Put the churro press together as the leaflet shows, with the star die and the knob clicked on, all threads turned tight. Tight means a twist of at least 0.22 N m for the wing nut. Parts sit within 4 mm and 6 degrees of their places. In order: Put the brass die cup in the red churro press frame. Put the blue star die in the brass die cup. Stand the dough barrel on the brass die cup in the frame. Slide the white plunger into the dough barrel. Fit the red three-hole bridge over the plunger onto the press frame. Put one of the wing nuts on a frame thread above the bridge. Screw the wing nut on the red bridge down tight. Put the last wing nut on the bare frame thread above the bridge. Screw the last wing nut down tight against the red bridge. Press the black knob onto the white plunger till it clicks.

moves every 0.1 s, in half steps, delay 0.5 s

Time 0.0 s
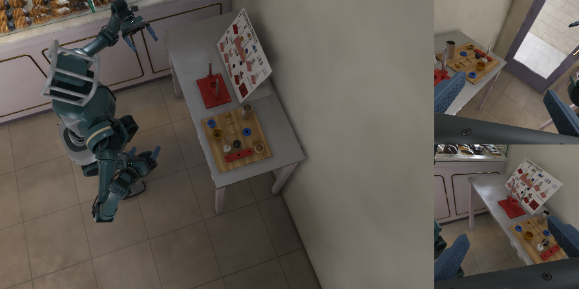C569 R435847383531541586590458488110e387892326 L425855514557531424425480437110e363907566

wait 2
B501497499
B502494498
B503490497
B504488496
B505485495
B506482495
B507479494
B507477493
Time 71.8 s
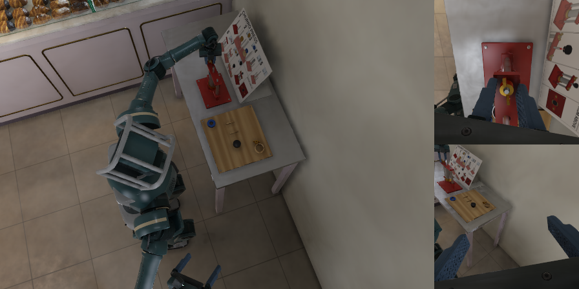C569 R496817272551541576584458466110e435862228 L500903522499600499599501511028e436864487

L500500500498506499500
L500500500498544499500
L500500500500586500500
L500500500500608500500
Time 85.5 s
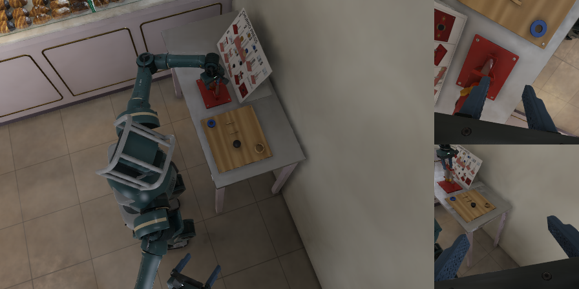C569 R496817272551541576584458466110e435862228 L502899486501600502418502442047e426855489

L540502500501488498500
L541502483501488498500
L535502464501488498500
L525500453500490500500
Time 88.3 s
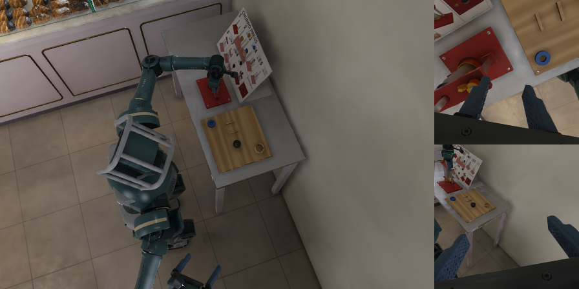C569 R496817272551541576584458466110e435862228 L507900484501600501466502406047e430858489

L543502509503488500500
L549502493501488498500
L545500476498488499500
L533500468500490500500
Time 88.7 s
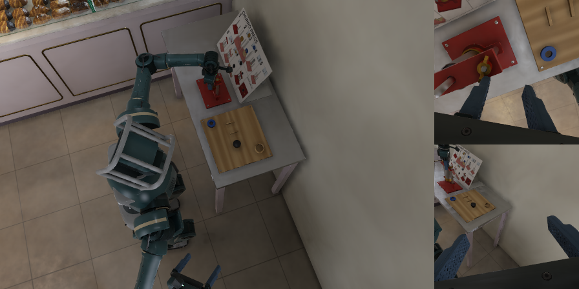C569 R496817271551541576584458466110e435862228 L504900491501600500475501403046e428857489

L512500465500490500500
L493502465500490500500
L476502473500488500500
L462500485500488500500
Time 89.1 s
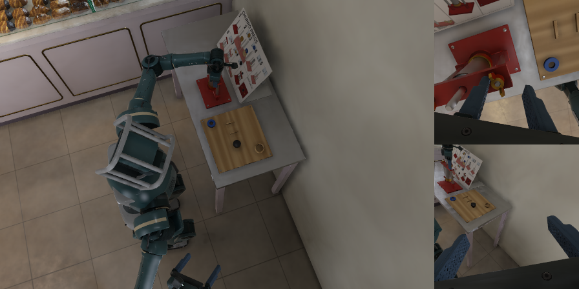C569 R496817272551541576584458466110e435862228 L512900490500600501484501401047e438860487

L459500504498488499500
L460500518500488500500
L474500530500488500500
L491500535500488500500
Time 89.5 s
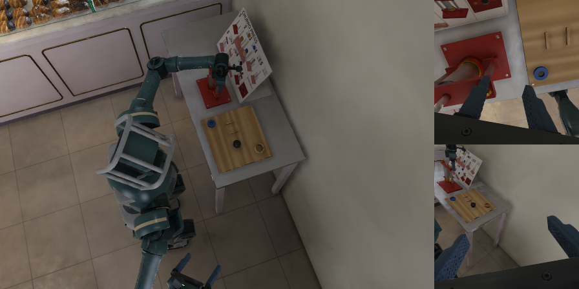C569 R496817272551541576584458466110e435862228 L513900485500600502491502400047e437861487

L513500533499488502500
L529500528500488500500
L541500514501488498500
L543500503501488498500
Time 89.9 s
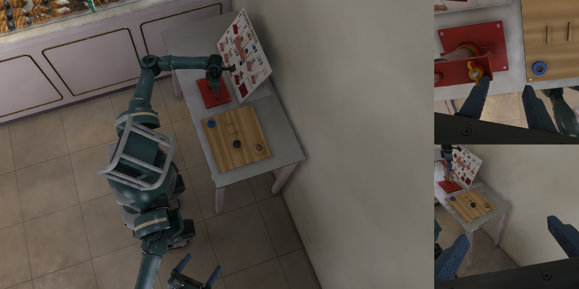C569 R496817272551541576584458466110e435862228 L505900487501600501501501400046e429858489

L531500498
L514500496500498500500
hold
hold
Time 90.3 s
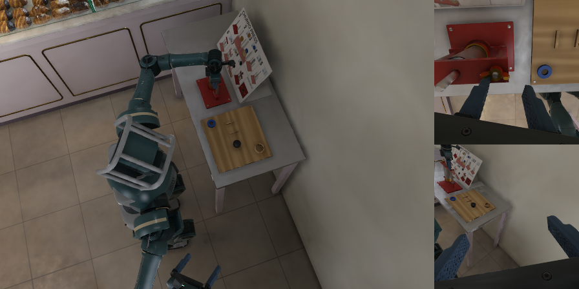C569 R496817272551541576584458466110e435862228 L508900492501600501509501400046e434860488

L488504514500500500481
L476510524502500501500
L477514523502500501500
L492516509
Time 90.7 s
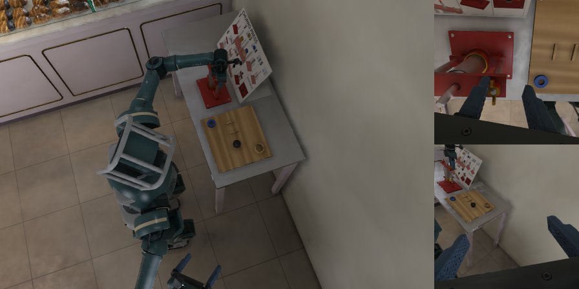C569 R496817272551541576584458466110e435862228 L513900492500600501513501401047e438861487

hold
hold
hold
L500500500500500500481
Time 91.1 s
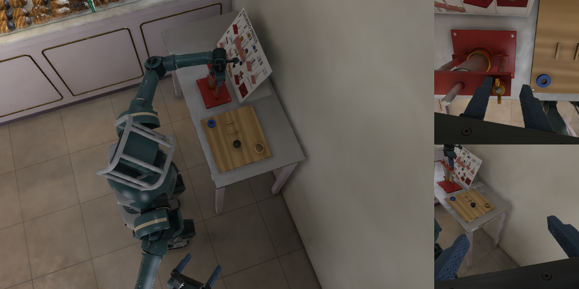C569 R496817272551541576584458466110e435862228 L510901495500600502513501401030e435860488

hold
hold
hold
L500500497500524500500
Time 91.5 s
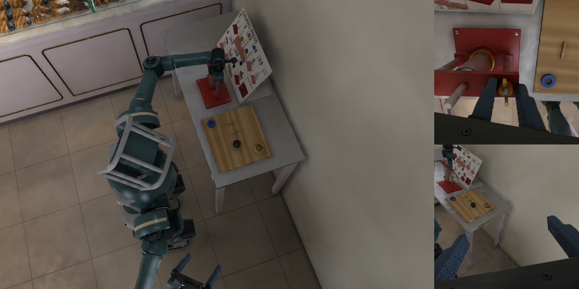C569 R496817272551541576584458466110e435862228 L510903495500600501513501401028e435860488

L500500497500568500500
L500500497499600502500
L500500497499612502500
L500500497500614503500
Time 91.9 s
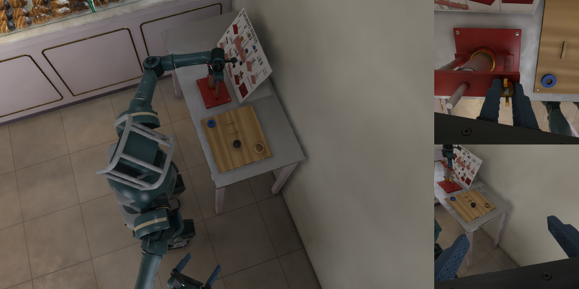C569 R496817272551541576584458466110e435862228 L510903495500600502513502401016e435860488

L500500497500612503500
L500500497499590502500
L500500497499548502500
L500500497500516500500
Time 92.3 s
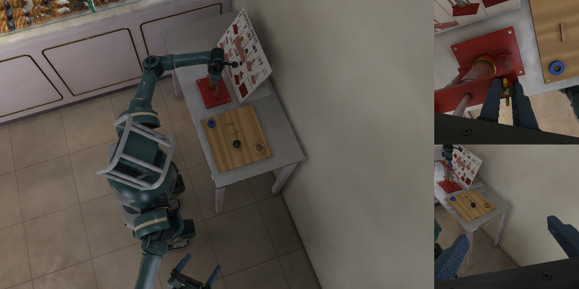C569 R496817272551541576584458466110e435862228 L510903495500600501463501407016e434860488

hold
hold
L498500499500504500516
hold
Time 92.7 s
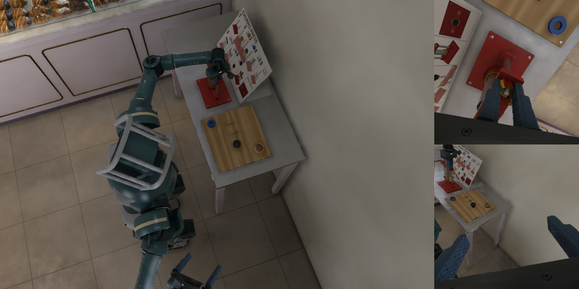C569 R496817272551541576584458466110e435862228 L510903495500600501413501451017e435859488

hold
L500500500500502500500
hold
hold
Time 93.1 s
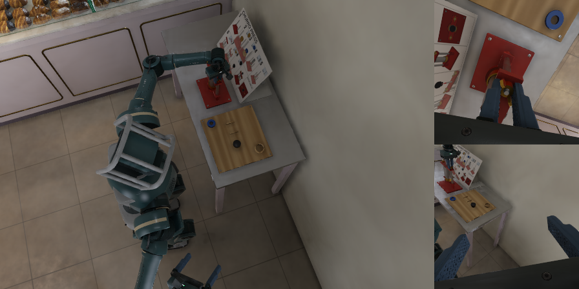C569 R496817272551541576584458466110e435862228 L510903495500600501412501452017e435859488

L500482500
L500462500500500500526
L501448498497498497500
L502450494494496498500
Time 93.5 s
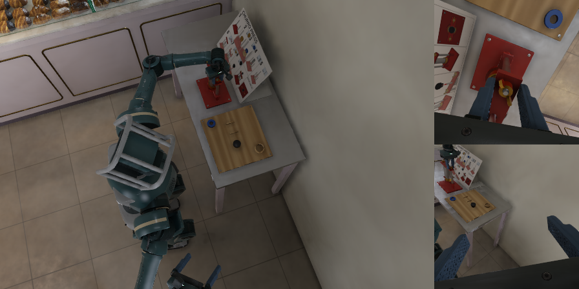C569 R496817272551541576584458466110e435862228 L510903495500600501411501454033e434859488

L506472487491494495500
L511500472488492492500e493494502
L517528451483488485500
L521544431479484482500
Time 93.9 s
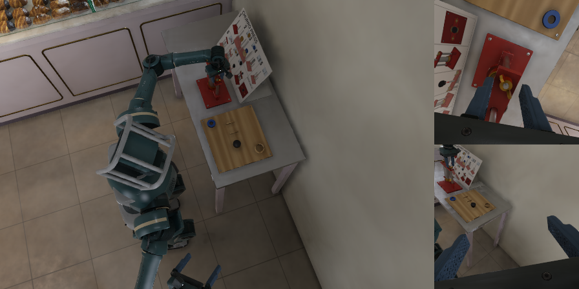C569 R496817272551541576584458466110e435862228 L510895495501600500412501453051e435858488

L523554419477482480500
L527556417477482477500
L527558415476482476500
L527558415476482476500
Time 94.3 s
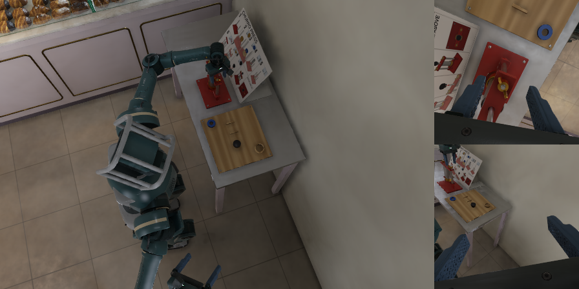C569 R496817272551541576584458466110e435862228 L512897487509599490415503447059e434857488

L529556416476484476500
L529556419476484476500
L527554417476482476500
L527556415474482478500
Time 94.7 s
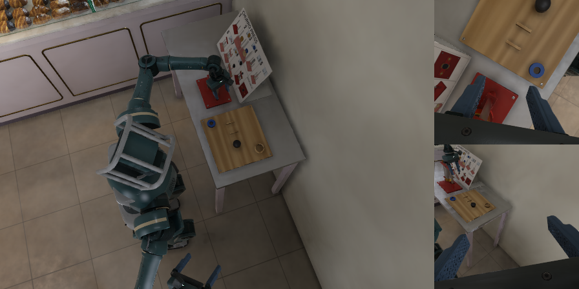C569 R496817272551541576584458466110e435862228 L517907472525594478423506437059e428860488

L527554417476482476500
L527554420477482477500
L526552422477484477500
L526546427479486479500
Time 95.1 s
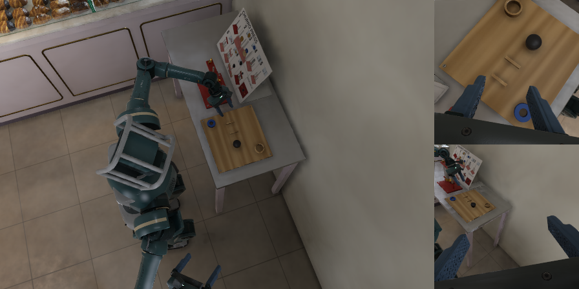C569 R496817272551541576584458466110e435862228 L523919454544584467432506427059e425865487

L519536445483488483500
L512524462488490489500
L505512483
L502504494
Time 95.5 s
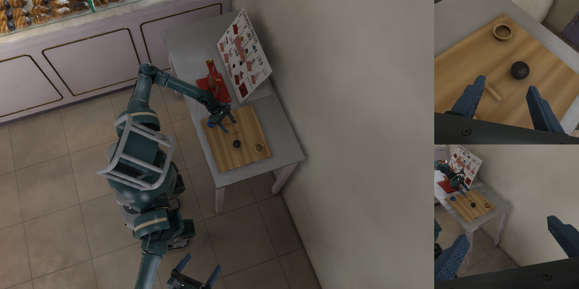C569 R496817272551541576584458466110e435862228 L529930437561569460443503418059e426875484

L502500501501500498500
hold
hold
hold
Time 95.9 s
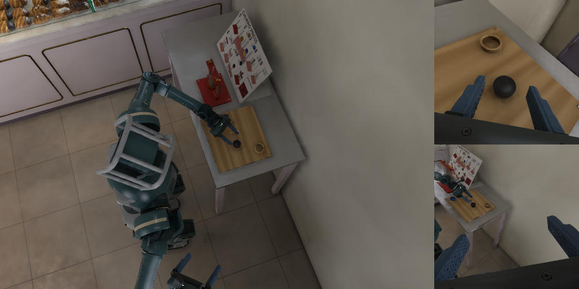C569 R496817272551541576584458466110e435862228 L532936428569559458449499414059e427883480

L500500500e494516492
L501500498e485534481
Le480544472
Le478548467
L500500500e479550463
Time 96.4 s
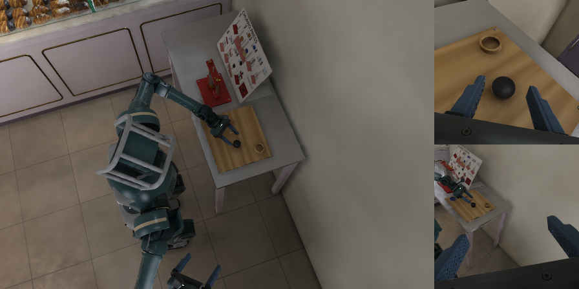C569 R496817272551541576584458466110e435862228 L532936428569559459449500414059e427883480

Le480554456
Le483554450
L500500500e486556443
L502500501501502498500e492554440
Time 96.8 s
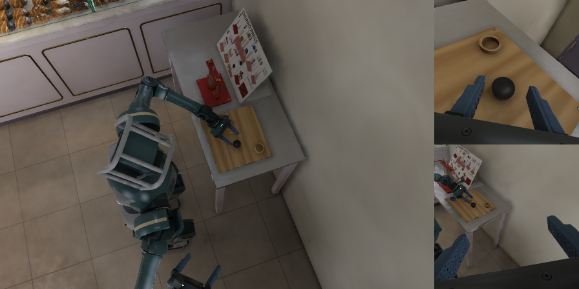C569 R496817272551541576584458466110e435862228 L532936428569559459449500414059e423891475

Le494552434
Le498550429
Le504548423
Le506538433
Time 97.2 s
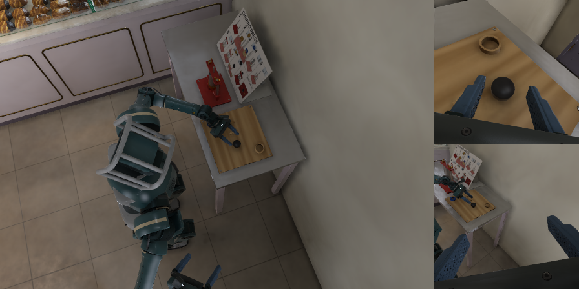C569 R496817272551541576584458466110e435862228 L532936428569559459449500414059e419903465

hold
hold
hold
L510512495500498500500
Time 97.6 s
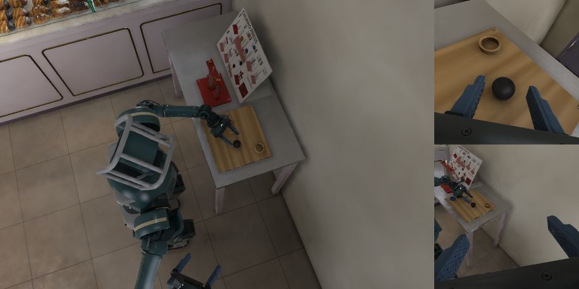C569 R496817272551541576584458466110e435862228 L532936428569559458448500415059e419913450

L519526490
L522534487499498502500
L516534490
L511532494
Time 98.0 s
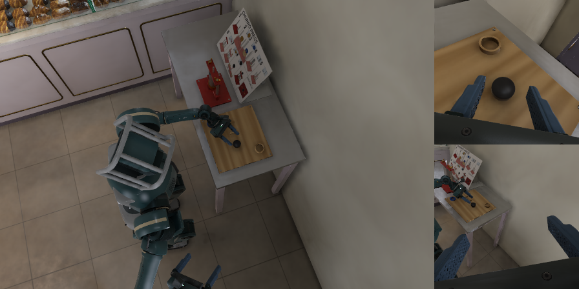C569 R496817272551541576584458466110e435862228 L532936428569559458448500415059e419916446

L505526497
hold
L500506500
hold
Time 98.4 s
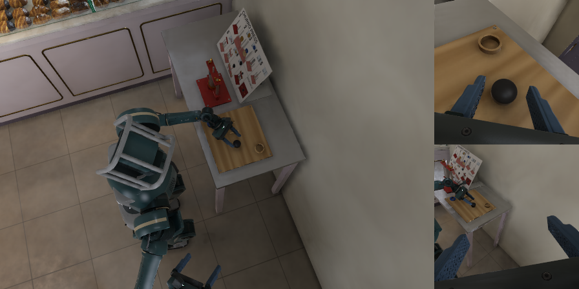C569 R496817272551541576584458466110e435862228 L536942426569559459449499414059e422917443

L500500500500500500473
hold
hold
hold
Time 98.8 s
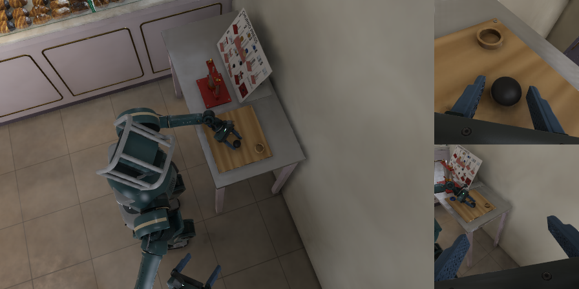C569 R496817272551541576584458466110e435862228 L537946425569559459449499414059e423917442

L500500500
hold
hold
hold
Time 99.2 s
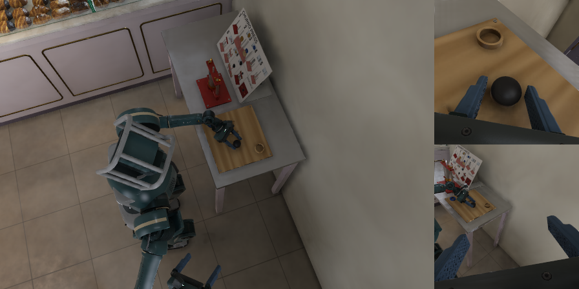C569 R496817272551541576584458466110e435862228 L537946425569559459449499414044e423917442

L500480500500498500500e501502496
L499462504500496500500e500502500
L490454515500492500500e490498505
L478456528500488500500
L460450545500482500500
L449446559500478500500
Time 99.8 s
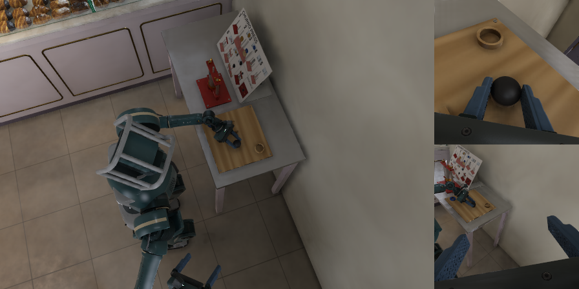C569 R496817272551541576584458466110e435862228 L537946425569559459449499414040e423918442

L439438569500474500500
L438438571500474500500e441486507
L438438573500474500500
L440438575500474500500
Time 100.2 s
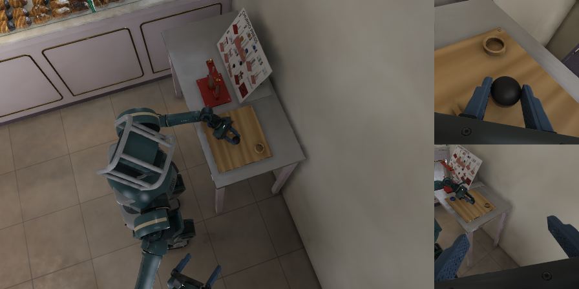C569 R496817272551541576584458466110e435862228 L533936430572559464456499410040e418917444

L443438577500474500500
L447440581500472500500
L455442588500472500500
L459442595500472500500
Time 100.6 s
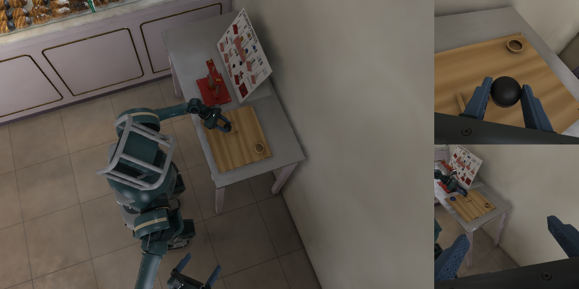C569 R496817272551541576584458466110e435862228 L520923445577559478474499404040e405913446

L462444597500474500500
L465444597500474500500
L467444599500474500500
L468446597500472500500
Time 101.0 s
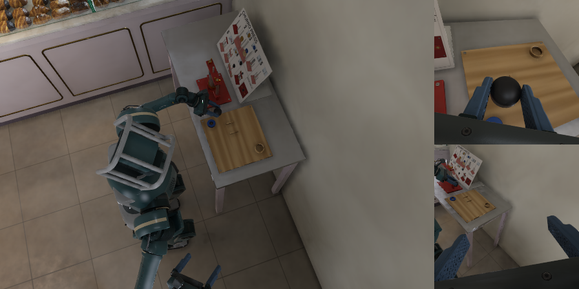C569 R496817272551541576584458466110e435862228 L507909464580559496496499400040e397909448

L468446594501474498500
L469450587501476498500
L475460568500480500500
L483472546502486501500
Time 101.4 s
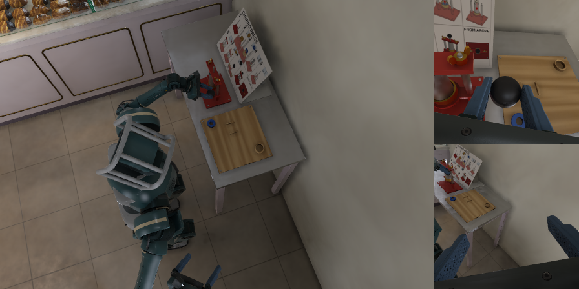C569 R496817272551541576584458466110e435862228 L500898482580559509513498401040e397905454

L492488525
L498496509500498500500
hold
hold
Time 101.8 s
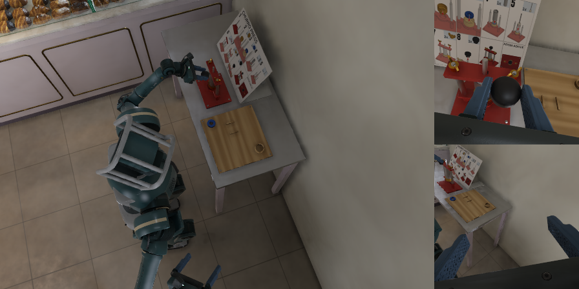C569 R496817272551541576584458466110e435862228 L493888501577559523530498405040e398901461

L517500505e513500506
L535502512e524496515
L549502517503500500500
L554502521
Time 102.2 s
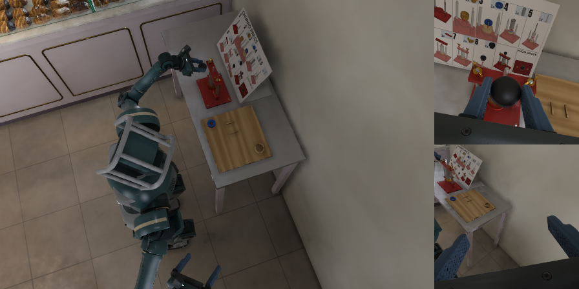C569 R496817272551541576584458466110e435862228 L491885506576560527535498406040e399900462

L546502517
L530506511
L514512505
L504516501
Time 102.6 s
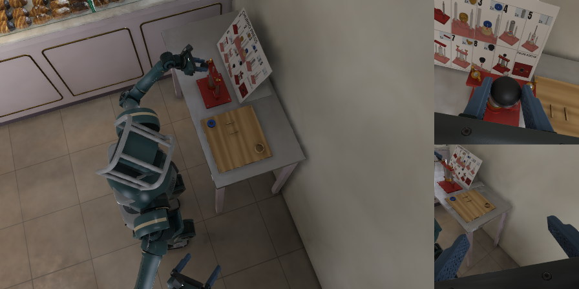C569 R496817272551541576584458466110e435862228 L496886507576560527534498406040e403898465

L500518500
L500520500
L500514500
hold
